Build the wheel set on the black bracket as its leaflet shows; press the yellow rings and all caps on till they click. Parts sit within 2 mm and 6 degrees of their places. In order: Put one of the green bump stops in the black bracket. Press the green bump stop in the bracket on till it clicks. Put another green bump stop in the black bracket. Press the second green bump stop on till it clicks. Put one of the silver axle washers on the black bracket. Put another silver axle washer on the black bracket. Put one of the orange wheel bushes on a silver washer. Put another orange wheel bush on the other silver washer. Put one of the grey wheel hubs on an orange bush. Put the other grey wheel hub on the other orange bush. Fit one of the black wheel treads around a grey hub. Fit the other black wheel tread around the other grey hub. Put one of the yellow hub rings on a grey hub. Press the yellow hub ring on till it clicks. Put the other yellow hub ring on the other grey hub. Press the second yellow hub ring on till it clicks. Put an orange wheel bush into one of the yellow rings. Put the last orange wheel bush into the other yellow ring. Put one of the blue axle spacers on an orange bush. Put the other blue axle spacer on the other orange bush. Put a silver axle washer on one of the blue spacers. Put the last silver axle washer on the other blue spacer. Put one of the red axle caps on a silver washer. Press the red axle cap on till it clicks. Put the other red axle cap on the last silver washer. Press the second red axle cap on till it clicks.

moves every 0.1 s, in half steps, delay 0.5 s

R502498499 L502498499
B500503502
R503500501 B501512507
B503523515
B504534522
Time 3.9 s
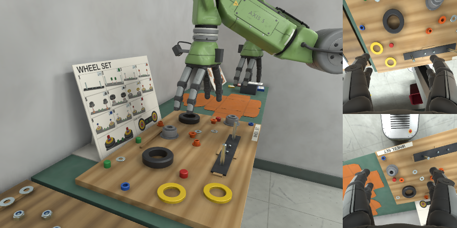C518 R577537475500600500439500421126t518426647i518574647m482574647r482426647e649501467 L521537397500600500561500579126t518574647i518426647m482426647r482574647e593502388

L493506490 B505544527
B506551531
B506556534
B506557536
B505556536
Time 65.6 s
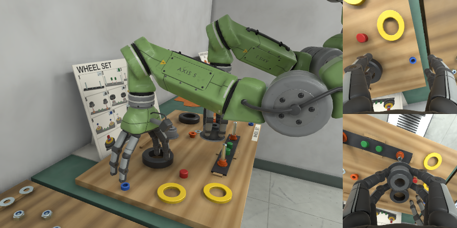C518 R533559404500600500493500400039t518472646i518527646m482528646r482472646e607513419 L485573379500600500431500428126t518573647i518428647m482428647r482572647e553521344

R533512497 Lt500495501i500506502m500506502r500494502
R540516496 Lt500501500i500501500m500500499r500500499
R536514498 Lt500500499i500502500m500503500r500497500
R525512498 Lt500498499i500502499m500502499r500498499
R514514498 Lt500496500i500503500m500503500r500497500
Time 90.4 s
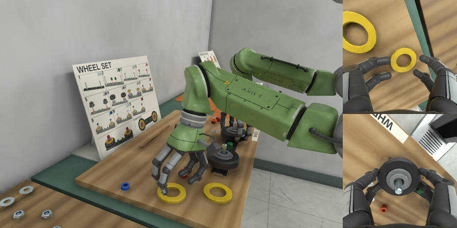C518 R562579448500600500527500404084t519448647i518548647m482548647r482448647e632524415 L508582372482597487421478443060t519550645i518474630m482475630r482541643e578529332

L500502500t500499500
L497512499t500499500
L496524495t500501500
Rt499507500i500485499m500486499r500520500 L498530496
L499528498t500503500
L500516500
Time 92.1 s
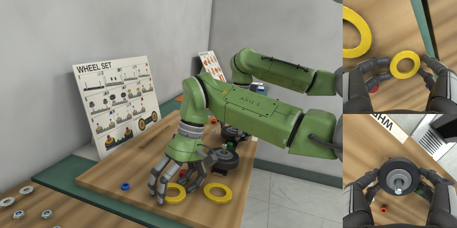C518 R562579448499600500527500404084t519448647i518548647m482548647r482448647e632524415 L507588371482597487421478443059t519549647i518474629m482475630r482550647e578530332

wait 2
Rt500503500i500494500m500494500r500508500
R500498500t500499500i500500501m500499500r500500501
Ri500501500m500501500r500499500
R500496500t500498500i500501500m500502500r500499500 L504504500
R498484501500504500500t500498500i500502500m500502500r500499500 L505494502
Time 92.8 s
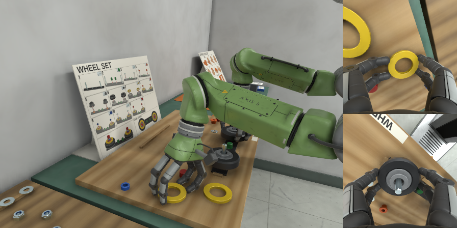C518 R562579448499600500527500404087t519447647i518549647m482549647r482447647e632524415 L506588371481597486421477443057t518545648i518473630m482473630r482545647e578530332

R495470504500508500500t500497500i500503500m500503500r500498500 L506480504
R488456514500512500500t500497500i500504500m500503500r500497500 L516458513502496499500
R476450526500514500500t500499500i500504500m500505500r500499500 L531444526502494499500
R459462542500518500500 L551444543500492500500
R444480557500520500500t499501500 L566450557499490498500
R436500564500520500500 L572456565499490498500
R438512568500522500500 L574462566499492498500e492478517
R448518566500522500500 L577464567499492498500e492478521
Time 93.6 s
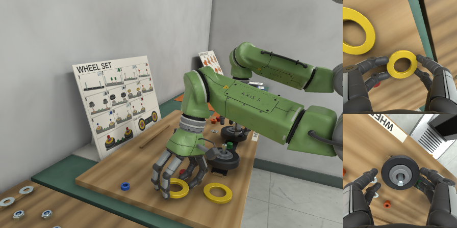C518 R560572450499600500521500402094t519443647i518553647m482552647r482444647e628521417 L509582373482597487422478441056t518542648i518470632m482471631r482542647e579528332

R459518561501518502500 L577464567501490497500
R474516546503512501500 L574470562502490499500
R487512530503508501500 L567478554502492499500
R496506515 L550492540501494497500
L533504525501496497500
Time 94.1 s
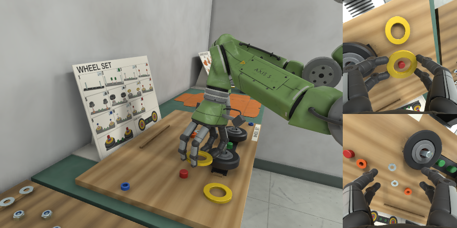C518 R546570464500600499504499400095t518444647i518555647m482555647r482444647e611520426 L525571387483597485427477436056t518542648i518470632m482471632r482542647e578523333

L515506509
hold
hold
L502500499
hold
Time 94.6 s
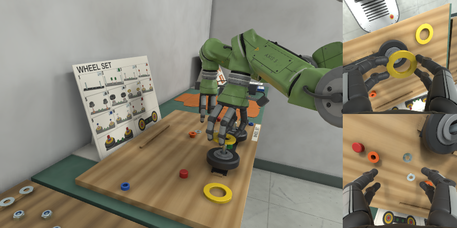C518 R540573476500600499493499400095t518444647i518555647m482555647r482444647e602520433 L543564403484597484432478430055t518541648i518470632m482470632r482542647e576516341

hold
hold
Rt500499500i500502500m500501500r500499500
Rt500495501i500506501m500506501r500495501
Rt500488501i500512501m500512501r500488501
Rt500485500i500515500m500516500r500485500
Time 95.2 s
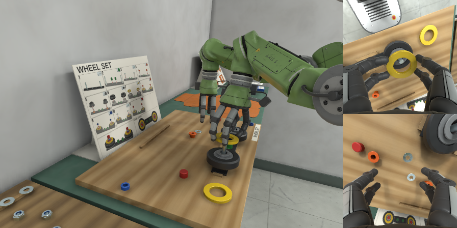C518 R539573476500600500493500400095t518444647i518555647m482555647r482444647e603520432 L544565404485598484432478430055t518541648i518470632m482470632r482542647e576516341

Rt500488499i500512499m500512499r500488499
Rr500493499
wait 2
Rm500501500
Rt500507500i500495500m500495500r500506500 L498508496
Rt500512500i500489500m500489500r500512500 L495524493503500497500
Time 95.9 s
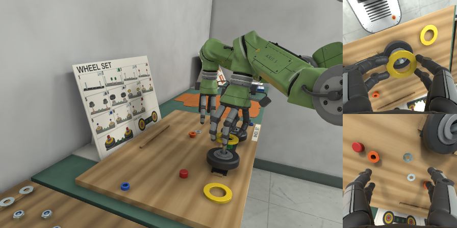C518 R539573476500600500493500400126t518428647i518571648m482572647r482429647e603520432 L544565404485598484432478430055t518541648i518470632m482470632r482542647e576516341

Rt500511500i500489500m500489500r500511500 L495534493504500494500
Rt500508499i500490499m500490499r500511499 L498538494506500493500
Rt500506499i500490499m500489499r500511499 L501534497504500494500
Rt500505500i500490500m500489500r500511500 L501526497
Rt500506500i500489500m500488500r500512500 L502518499
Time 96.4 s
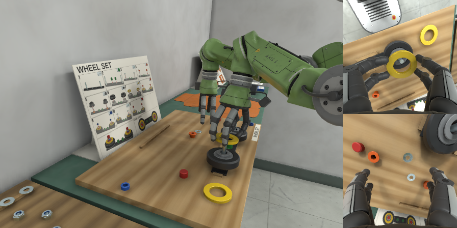C518 R539573476500600500493500400126t518428647i518572647m482573647r482427647e603520432 L544566404485598484432478430055t518541648i518470632m482470632r482542647e576517341

Rt500507500i500489500m500494500r500506500 L502510499
Rt500508500i500496500m500495500r500505500
Rt500508500i500496500m500496500r500504500
Rt500501501i500493500m500492500r500508500 L501502497
Rt500517499i500468494m500469495r500532495
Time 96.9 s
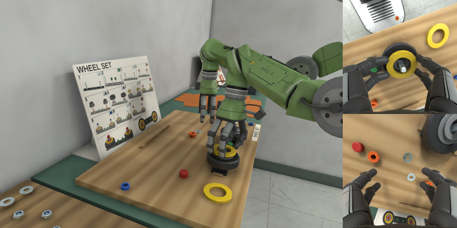C518 R539573475500600500493500400096t518443646i518555647m482554646r482446646e603520432 L543575403490599487431484429055t518541648i518470632m482470632r482542647e576521340

Rt500501500i500499500m500499500r500500501
Rt500502499i500499500m500499500r500501500 Lt501510499r500508500
Rt500495500i500516502m500515502r500484502
Rr500491500 Lt501509498r500508499
Lt500509498r500508500
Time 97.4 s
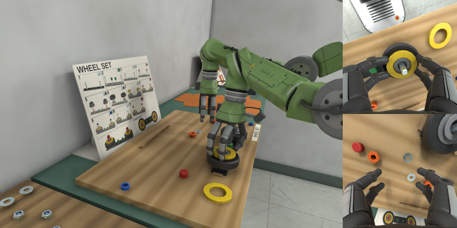C518 R539573476500600500493500400075t518453647i518544647m482544647r482456646e603520432 L543576404490599487431484429055t518541648i518470632m482470632r482542647e576521339

Lt500504499r500504500
Lr500501500
hold
hold
hold
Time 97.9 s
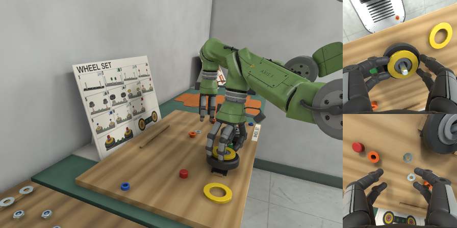C518 R540574476500600500493500400068t518457647i518541647m482541647r482459647e603520432 L543577404490599487431484429062t519550647i518472631m482472631r482549647e576521339

hold
Rt500505493i500495492m500495492r500505492 L502496499t500501501
Rt500509488i500489485m500490485r500511485 L504494500
Rt500511485i500489485m500489485r500511485 L501488497502500499500
Rt500510490i500490491m500490491r500510491 L498482494504500498500
Ri500497496m500497496r500504496 L495478493510500493500
Ri500497499m500497499r500503499 L494480492514500487500
Rt500503500i500497500m500497500r500503500 L494488492514500487500
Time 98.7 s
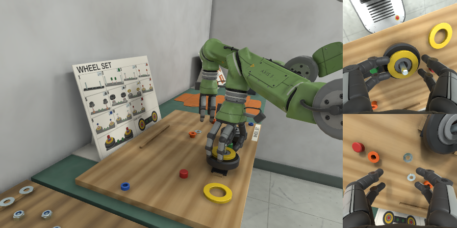C518 R539573476500600500493500400064t518460643i518540643m482539643r482460643e603520432 L543576404490599487431484429066t519555646i518473631m482473631r482552647e576521340

Rt500501504i500488496m500488496r500512496 L495494493513500490500
Rt500499502i500498500m500498500r500502500 L497496497508498494500
Rt500501499
L502500499500500500500
hold
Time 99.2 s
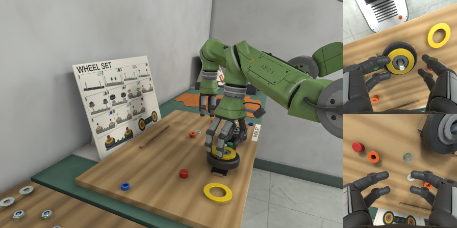C518 R539573476500600500493500400041t518472631i518529630m482529631r482471630e603520432 L543572403495600494430492429066t519555647i518474631m482474631r482552647e577520337

Lt500495500i500510505m500510505r500491500
Lt500474499r500477500
Lt500470500i500510504m500510504r500477500
Li500506505m500506505r500481500
Li500501505m500502505
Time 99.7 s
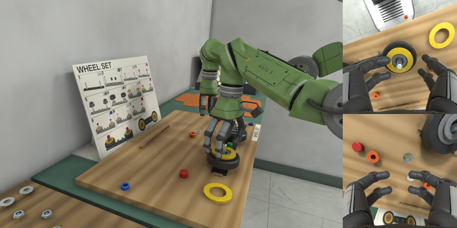C518 R539573476500600500493500400035t518474631i518525630m482525630r482474630e603520432 L542571403500600500431500428066t519555647i518474631m482474631r482552647e577520335

Li500498505m500498505
Li500495505m500495505
Li500494505m500493505
Li500494505m500494505
Lm500496503
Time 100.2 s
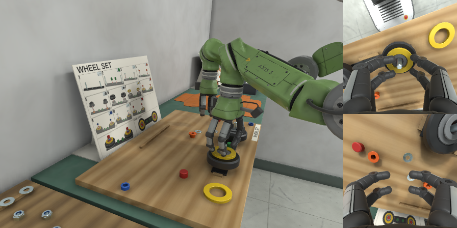C518 R539573475500600500493500400036t518474631i518526630m482526631r482474630e603520432 L542571403500600500431500428026t519526647i518484638m482484638r482528647e577520335

hold
hold
L502506499
L504512498
L504518498
